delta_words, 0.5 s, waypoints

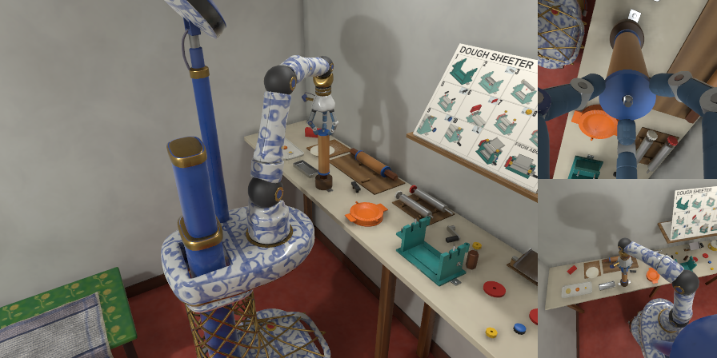R 165 686 1515, 0 100 1, 95 0 30, 44, tips 0 -30 146, 26 15 146, -26 14 146. Base. Camera 945, -4 51 86, 100 7 0

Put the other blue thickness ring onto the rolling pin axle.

R right 2 up 24 near 2 tipaway 0 open 2t500499500i501501500m499501500
